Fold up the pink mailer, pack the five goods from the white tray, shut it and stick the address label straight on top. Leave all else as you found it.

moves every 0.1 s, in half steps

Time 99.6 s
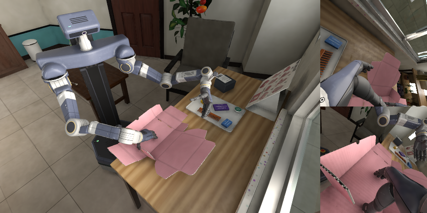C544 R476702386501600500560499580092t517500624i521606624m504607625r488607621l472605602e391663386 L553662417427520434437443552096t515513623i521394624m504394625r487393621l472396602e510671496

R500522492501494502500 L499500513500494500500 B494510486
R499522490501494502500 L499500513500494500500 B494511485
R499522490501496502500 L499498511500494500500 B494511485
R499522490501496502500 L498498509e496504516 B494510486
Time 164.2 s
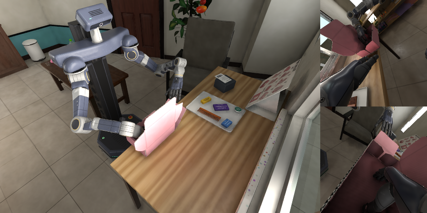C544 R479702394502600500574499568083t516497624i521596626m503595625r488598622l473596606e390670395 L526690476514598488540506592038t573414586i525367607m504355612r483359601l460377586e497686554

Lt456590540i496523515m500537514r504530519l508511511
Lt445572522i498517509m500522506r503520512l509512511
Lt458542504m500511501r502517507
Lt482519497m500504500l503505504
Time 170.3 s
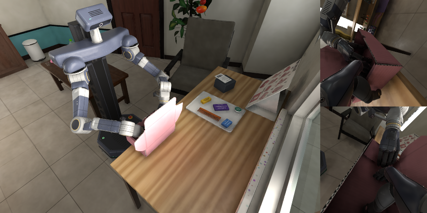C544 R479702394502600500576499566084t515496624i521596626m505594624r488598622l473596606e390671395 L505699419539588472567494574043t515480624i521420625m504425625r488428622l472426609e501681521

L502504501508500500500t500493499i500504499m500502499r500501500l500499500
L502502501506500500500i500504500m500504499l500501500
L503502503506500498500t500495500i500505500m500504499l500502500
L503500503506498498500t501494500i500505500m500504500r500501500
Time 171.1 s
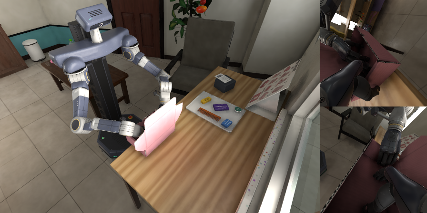C544 R479702394502600500576499566084t515496624i521596626m505594624r488598622l473596606e390670395 L506700420540590480567486573029t516472623i521427625m504430625r488431622l472429609e503677518

L503502503506500498500t501492498i500507499m500506499r500503500l500503500
L503502505506500498500t501491498m500507498
L506502507t500490498i500508499
Lt500489497i500509499m501508498r500501500
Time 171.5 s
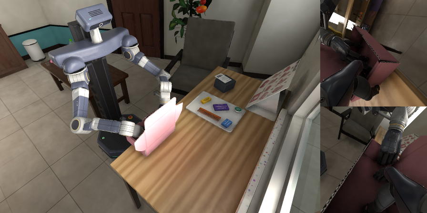C544 R479702394502600500576499566084t515496624i521596626m505594624r488598622l473596606e390670395 L507700421541590483567484572026t516470623i521427625m504430625r488434622l472432609e504676517

L503502505502498499500t501489497m501509498l500501500
Lt501488497i500510498
Lt501487496i499511498m500510497
L505504505500500500500t501486496
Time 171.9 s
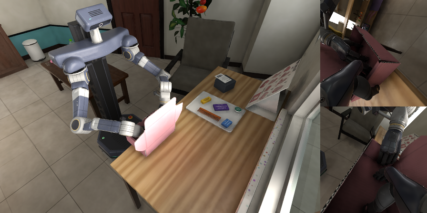C544 R479702394502600500575499566084t515496624i521596626m505594624r488598622l473596606e390670395 L507700421541590483567484573025t516469623i521428625m504431625r488434622l472433609e504676517

L506504507499500502500t501485495i500512497
L506502507495498505500t501484494i500512497m501510497
L508500506492498508500t502483494m501511497
L508500508490500511500t502483494i500513497m501511496r500501500
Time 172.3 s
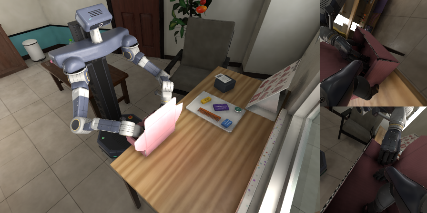C544 R479702394502600500575499566084t515496624i521596626m505594624r488598622l473596606e390670395 L507700421536591479567491574021t515466622i521430625m504432625r488434622l472433609e503678519

L506498507489500511500t502482494i500515496m501513496r500505499l500502500e497512521
L505498505488500509500t503482494i500515496r500505498
L503498505488500509500t503482494i499514496m500513496r500506498l500502500
L503496505487498512500t503482493i499512497m500512496l500502500
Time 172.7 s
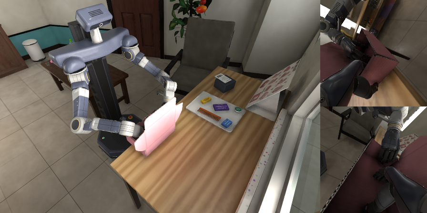C544 R479702394502600500575499566085t515495624i521596626m505594624r488598622l473596606e390671395 L508700422529591471567502574008t515461621i521439623m504439624r488438620l472435609e502681523

L501496504487498512500t503481493i499511497m500511496l500503500
L499496502488500509500t503481492i500508498m500509497l501503500
L501496502490500509500t504479491i500509497m500510496l501503500
L501496502493500506500t504477490i500510497m500512496
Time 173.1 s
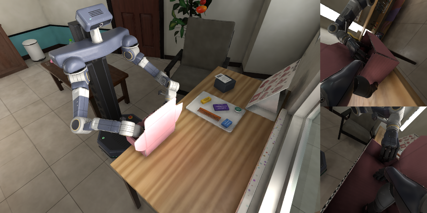C544 R479702394502600500575499566085t515495624i521596626m505594624r488598622l473596606e390671395 L508700422522591464567513573004t515460622i521441623m504440624r487438621l472437609e500684526

Lt504476488i499511496m501512495r500503499
Lt504474488i499512496m501513495r501504499l500503499
Lt505473486i499513495m501514493
Lt505472486
Lt505470485i500514495m500515493r500505498
hold
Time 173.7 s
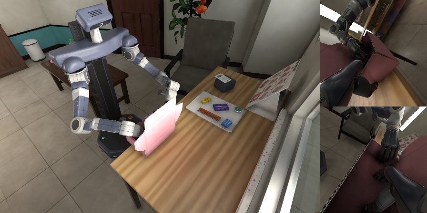C544 R479702394502600500575499566085t515495624i521596626m505594624r488598622l473596606e390671395 L508700422521591464567514573004t515460622i521442624m504441625r488439621l472437609e500684526

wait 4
L502496501
hold
hold
L501498502495498489500t503484494i499507498m501508497r500503499l500501500
L498498501492498477500t499500500i500501500m500501500r500501500l499500500
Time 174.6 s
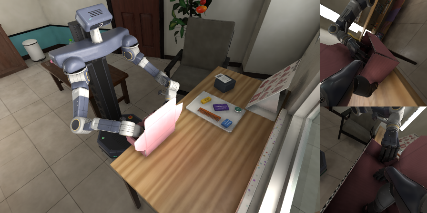C544 R479702394502600500576499566085t515496624i521596626m505594624r488598622l473596606e390670395 L508700422524590463568512573004t515460623i522442624m502441626r487439621l472437609e499685527

L496498501491496473500t500502500i500499500m500499500r500498500l500498500
L496500501491496475500t500502500i500498500m500498500r500497500l500497500
L496502501491498475500m500499499l500498500
L496502499494498477500r501500500
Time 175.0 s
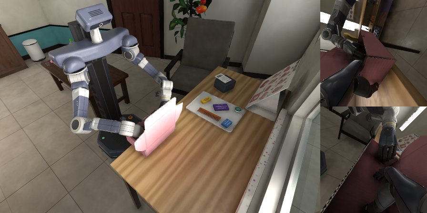C544 R479702394502600500576499566084t515496624i521596626m504594624r488598622l473596606e390670395 L508699422542580458568504574010t515463623i522439625m502438626r487436621l472435609e497688530

L496506499496498485500i500500499m500500499r500503500
L498510501498500494500
L498512501
L498514501t499500499
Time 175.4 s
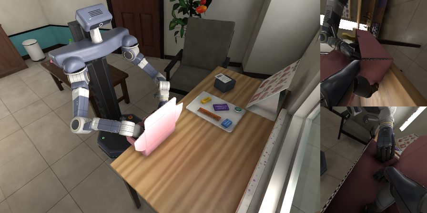C544 R479702394502600500576499566084t515496624i521596626m504594624r488598622l473596606e390670395 L508700422548577457567500574010t515463623i522439624m502438625r487439621l472435609e495690531

hold
Li500502500
L500512500t500504501i499496501m502501500r500501501l501503500
Lt501498500i499499500m502502499r500503501l501505500
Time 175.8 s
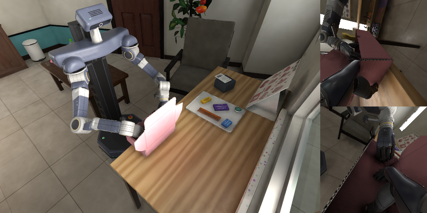C544 R479702394502600500576499565084t514496624i521596626m504594624r488598622l473596606e390670395 L508700422547577457567501574011t514464622i522439624m503438625r487439621l472435609e495690531

R496512499 Lt502489497i499503499m501504498
R484482496501504504500 L500508500506500490500t503476490i499512496m500507497r500502500
R473448493501510502500 L498506499511500487500t505468483i499517494m500509496r501505498
R478420493500508500500t501500500e485468481 L496504499509502487500t504471484m501509496
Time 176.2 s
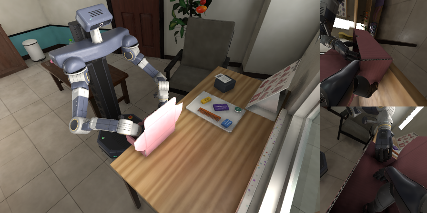C544 R476697393501600500578499563084t515497624i521596626m504596625r488598622l473596606e388669394 L508700422550577461567494574004t515460622i520441623m504441624r487441622l473440609e497688529

R482414496501504502500e497456480 L496504499506500490500t504470484m501510496r501507497l500501500
R479420499498506501500e495462483 Li500515494r500506498
R468428502500508500500 Lr500505498
R440440501500516500500
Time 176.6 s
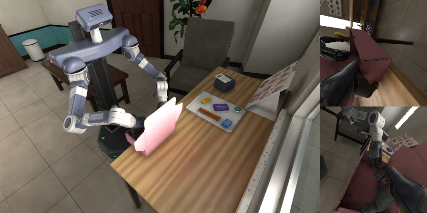C544 R471679392500600500581500559084t515497624i521596626m504596625r488598622l473596606e385662390 L508700422553576463567490574004t516460622i520441623m504442624r487442621l473440609e497687528

R413452500500522500500 L500504500
R401468499502524499500 L508504492
R402478497503524497500e415522514 L518504483500500500500
R404484496503524495500 L528504474
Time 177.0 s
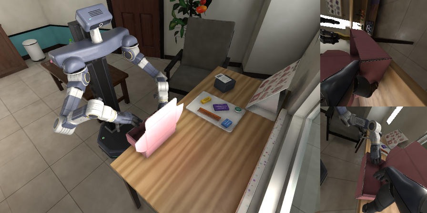C544 R451671392502600500590498543084t515497624i521596626m504596625r488598622l473597606e367665391 L510700420553576463567490574004t516460622i520441623m504442624r487443621l473441609e498686527

R404488496503522495500 L536504470
R402492497503522495500 L537504469
R404492496502522493500 L537504469
R404490496504522493500e419516546 L537504468
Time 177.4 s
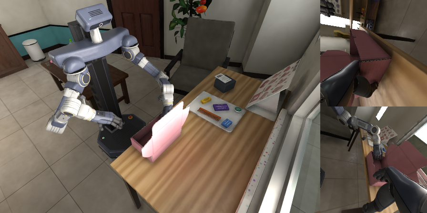C544 R429669391508600501596492526084t515497624i521596626m504596625r488598622l473597606e350673400 L518700413553576463567490574004t516460622i520441623m504442624r487443621l473441609e501681521

R405492494505520495500e413502548 L536504470
R417496491503516497500e437506543 L523502484
R432498485501510496500e464512536 L507504496
R438498483499508496500e473512532
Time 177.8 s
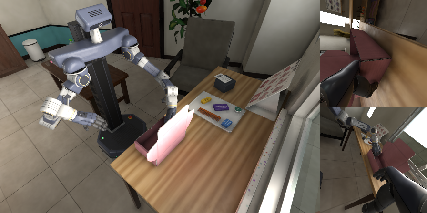C544 R411668388513599502598487514084t515497624i521596626m504596625r488598622l473597606e336675410 L523700409553576463567490574004t516460622i520441623m504442624r487443621l473441609e502678517

R442498484501508498500e477508529
R464500491
R489500499500502500500
Lt502470483r501504499
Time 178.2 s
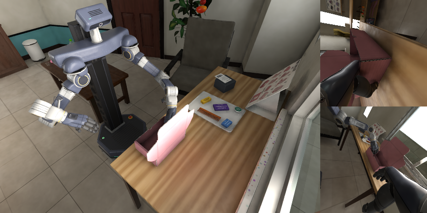C544 R403668386514599502598486510084t515497624i521596626m504596625r488598622l473597606e333677415 L523700408553576463567489574004t516460622i520441623m504442624r487443621l473441609e502678517

hold
hold
hold
R503500503
hold
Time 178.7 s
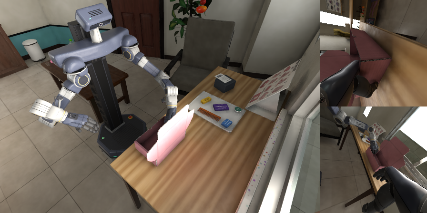C544 R403668386514599501599486510084t515497624i521596626m504596625r488598622l473597606e333677415 L523700409553576463567490574004t516460622i520441623m504442624r488443622l473441609e502678517

hold
hold
L501500502
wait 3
Lt501473487i500514495
Lt500487495i500507498m500504499r500502499
Lt500501500i500499500m500499500r500499500
Lt500501500i500498500m500498500r500498500l500498500
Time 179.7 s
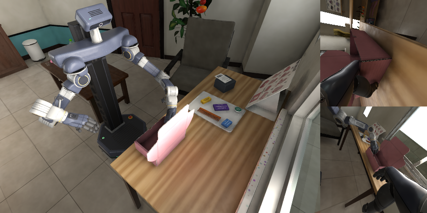C544 R403668386514599501599486510084t515497624i521596626m504596625r488598622l473597606e333677415 L522700408553576463567489574005t515461622i520441624m504441624r488442622l473441609e502678517

L501500502t500502500i500497500m500497500r500497500l500496500
Lt500503500i500496500m500496500r500496500l500495500
Lt500513501i500489501m500490501r500490500l499488500
Lt500522501i501480501m500484501r500486500l500484500
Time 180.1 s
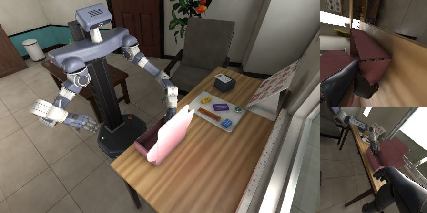C544 R403668386514599501599486510084t515497624i521596626m504596625r488598622l473597606e333677415 L523700408553576463567489574016t515466623i520435624m504435625r488437622l473434609e502678517

Li501485501m500486500l500486500
Lt500512501i501493501m500491500r500489500l500491500
Lr500493500
Li501500500l500498500
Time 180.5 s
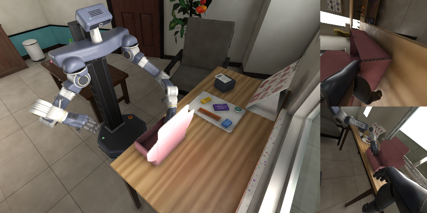C544 R403668386514599501599486510084t515497624i521596626m504596625r488598622l473597606e333677415 L523700408553576463567490574049t515485624i520421625m504422625r488423622l473420609e502678517

hold
hold
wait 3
R489498489500504500500 L501474502506500507500
R471498470499510498500 L502438499514498515500
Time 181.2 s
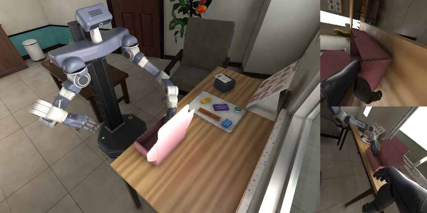C544 R403668386514599501599486509084t515497624i521596626m504596625r488598622l473597606e333677415 L522700409552577464567490574050t515486625i521421625m504421625r488420622l473418609e503676516

R458500459499512496500 L504412499518496522500
R455500456501514496500 L503404503521494525500
R467498467501510496500 L506420521517486526500
R483498484499506498500 L509446543512474528500
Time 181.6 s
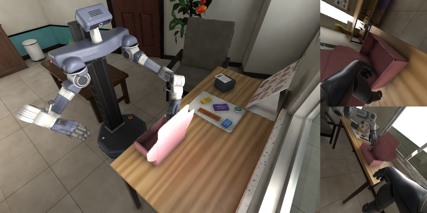C544 R394668376518598501598482500084t515497624i521596626m504596625r488598622l473597606e331677417 L523680410538590479564491576050t515486625i521421625m504421625r488420622l473418609e507661507

R495498497 L516466562508464529500
L518474570506460530500e517502539
R499498502 L518478570506458530500e516504543
L518478570506458530500
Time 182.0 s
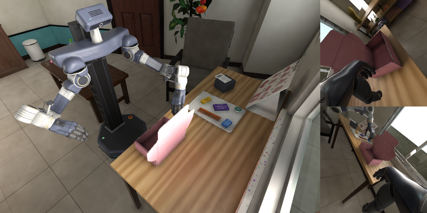C544 R393668375517598500598483498084t515497624i521596626m504596625r488598622l473597606e331677417 L526674425520598493540498592050t515486625i521421625m504421625r488420622l473418609e511661515

L516478570506460530500
L517480572506460530500
L513486550504472522500
L506494521502488508500
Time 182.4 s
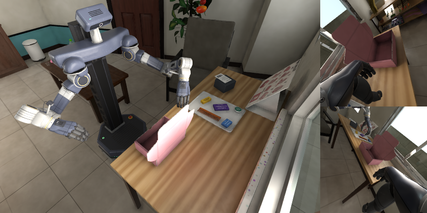C544 R393668375517598500598483498084t515497624i521596626m504596625r488598622l473597606e331677417 L529670438502600499515501599050t515486625i521421625m504421625r488420622l473418609e512663523

hold
hold
hold
hold
hold
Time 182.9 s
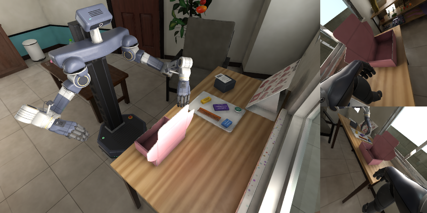C544 R393668375517598500598483498084t515497624i521596626m504596625r488598622l473597606e331677417 L529670439501600500512500599050t515486625i521421625m504421625r488420622l473418609e512663523

R499498504 L499500502
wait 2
L514498552500490500500
L527498601500478500500
L533498617498474501500e495528582
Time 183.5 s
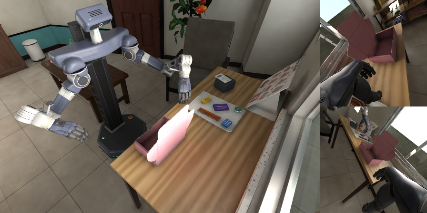C544 R393668375517598500598483498084t515497624i521596626m504596625r488598622l473597606e331677417 L532670450501600500504500600050t515486625i521421625m504421625r488420622l473418609e512667531

L533500616501476502500
L532500614501476502500
L532500614500476500500
L532500614502476499500
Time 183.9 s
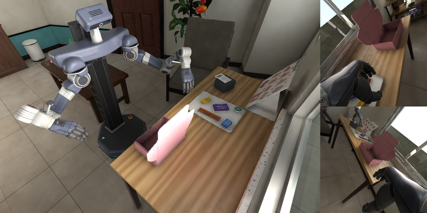C544 R393668375517598500598483498084t515497624i521596626m504596625r488598622l473597606e331677417 L540670475500600499485501599050t515486625i521421625m504421625r488420622l473418609e509673547

L532500614502474501500
L531498612501474502500e478508559
L531498612500476500500e478502564
L531498612502476499500e476494573
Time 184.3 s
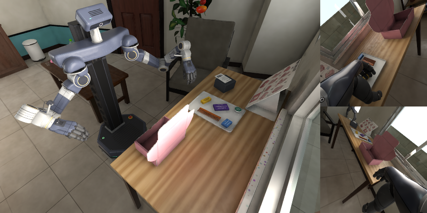C544 R393668375517598500598483498084t515497624i521596626m504596625r488598622l473597606e331677417 L547670500500600499466501594050t515486625i521421625m504421625r488420622l473418609e504675561

L531500612502476499500e474492567
L532500614500476500500
L531500612500476500500
L531498612502474499500
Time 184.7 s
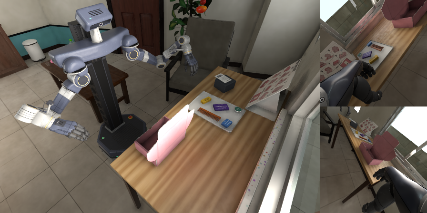C544 R393668375517598500598483498084t515497624i521596626m504596625r488598622l473597606e331677417 L555670525500600499449501586050t515486625i521421625m504421625r488420622l473418609e498675573

L531498612502474499500
L531498612500476500500e481486538
L529500604500478500500
L517500564502486499500
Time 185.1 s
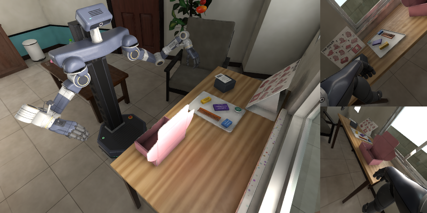C544 R393668375517598500598483498084t515497624i521596626m504596625r488598622l473597606e331677417 L562670549500600499434500575050t515486625i521421625m504421625r488420622l473418609e494672581

L503498520
L498498501
L498498499500500500500
hold
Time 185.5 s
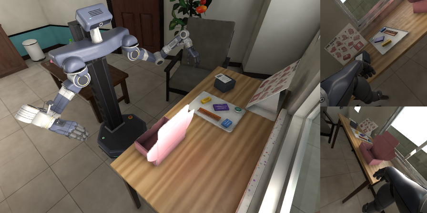C544 R393668375517598500598483498084t515497624i521596626m504596625r488598622l473597606e331677417 L563670551500600500432500573050t515486625i521421625m504421625r488420622l473418609e493672582

B500504494
B501512483
B502520470
B503527459
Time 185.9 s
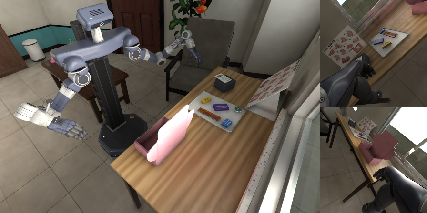C544 R389668378517598499598483493084t515497624i521596626m504596625r488598622l473597606e329677423 L567670546500600500436500577050t515486625i521421625m504421625r488420622l473418609e500672580

B503534449
B504539441
B505544434
B506547429
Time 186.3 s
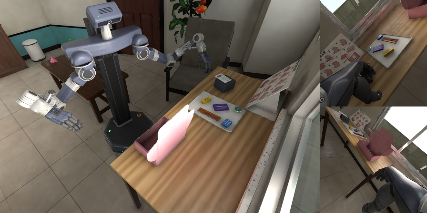C544 R379668393517598496596483476084t515497624i521596626m504596625r488598622l473597606e328677448 L584670526500600500451500587050t515486625i521421625m504421625r488420622l473418609e524672571

B507549426
B507549425
L500500500 B506549426
B506547430
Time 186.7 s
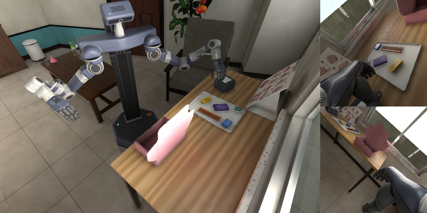C544 R369668414516598492587483455084t515497624i521596626m504596625r488598622l473597606e332677479 L600670496500600500472500596050t515486625i521421625m504421625r488420622l473418609e551672554

B506543435
B505538441
B503533449
B502527460
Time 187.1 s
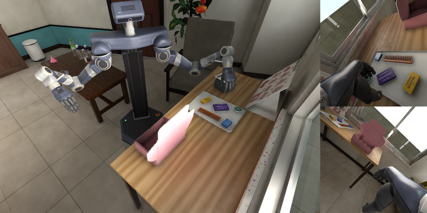C544 R366668432514599490578483439084t515497624i521596626m504596625r488598622l473597606e340677502 L607671470500600500490500600050t515486625i521421625m504421625r488420622l473418609e570672536

B502519471
B501511483
hold
hold
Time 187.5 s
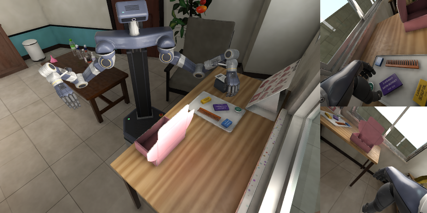C544 R365668438513599489574483435084t515497624i521596626m504596625r488598622l473597606e344677510 L608670462500600500496500600050t515486625i521421625m504421625r488420622l473418609e575672530

hold
hold
hold
hold
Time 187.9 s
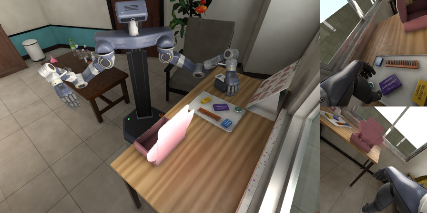C544 R364668438513598489574483435084t515497624i521596626m504596625r488598622l473597606e344677510 L608670462500600500496500600050t515486625i521421625m504421625r488420622l473418609e575672530

hold
hold
L490528492t500505500i500494500m500494500r500494500l500494500
L483558484t500514500i500486500m500486500r500486500l500487498
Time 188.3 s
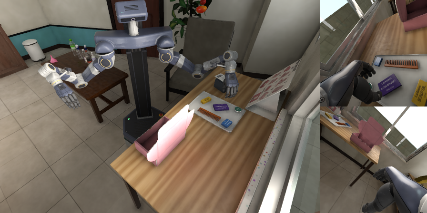C544 R364668438513598489574483435084t515497624i521596626m504596625r488598622l473597606e344677510 L606675461500600500496500600056t515488625i521417625m504418625r488417622l473414609e574673530

L486564487i500487500m500486500r500487500
L495554497
L499530502m500497500l500498499
L499508502
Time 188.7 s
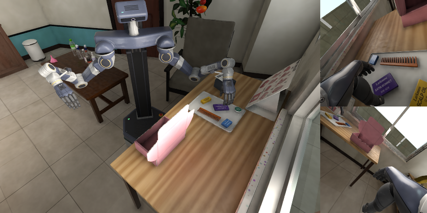C544 R365668438513598489574483435084t515497624i521596626m504596625r488598622l473597606e344677510 L605684459500600500496500600078t515500625i521407625m504406625r488406622l473406607e569681530

Lr500499500
hold
L501502502t500496500i500505500m500504500r500504500l499505501
L502524501500502500500i500506500m500505500l499506501
L504548501t500496500m500505500r500504500l499505501
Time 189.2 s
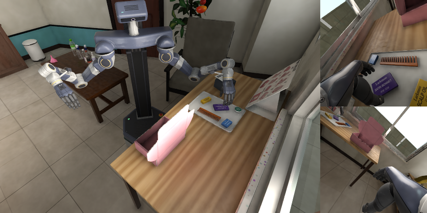C544 R364668438513598489574483435084t515497624i521596626m504596625r488598622l473597606e344677510 L606686459500600500497500600072t515497625i521411625m504409625r488409622l473414610e568682530

L504552501t500496500i500506500m500505500r500504500l499500499
L502546501t499496500i500506500m500505500r500504500l499498499
L501542502t499496500i500505500m500505500r500504500l499497498
L499538502t500496500i500505500m500505500r500505500l499497498e486514510
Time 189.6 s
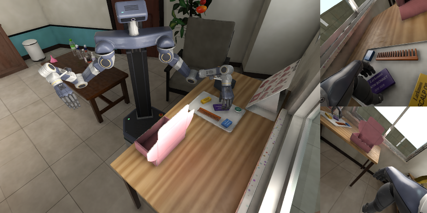C544 R365668438513598489574483435084t515497624i521596626m504596625r488598622l473597606e344677510 L606697459500600500497500600062t515493625i521418625m504415625r488413622l473417611e563687531

L499522502t500496500i500505500m500505500r500505500l499497498
Lt500496500i499500500m500505500r500505500l499492498
Lt500496500i500498500m500505500r500505500
Lt500501500m500505500r500505500
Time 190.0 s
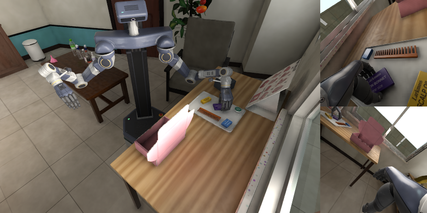C544 R365668438513598489574483435084t515497624i521596626m504596625r488598622l473597606e344677510 L606701459500600500497500600055t515490625i521420625m504420625r488419622l473414610e562687532

Lt500496500i500503500m500501500r500506500
Lt500488499i500507500m500502499
Lt501480498i500510499m500502499r500502499l500501500
Lt501480498i500509499m500504499r500503499
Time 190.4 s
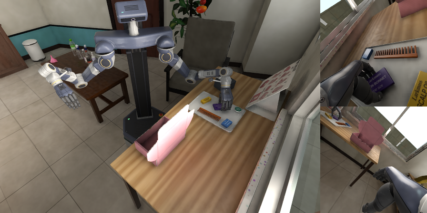C544 R365668438513598489574483435084t515497624i521596626m504596625r488598622l473597606e344677510 L606700459500600500497500600052t516488624i521422625m504421625r487422622l472410609e563687532

Lt500480497i500511499m500506499
Lm500507499l500502500
hold
Li499511498
L500478500l500501500
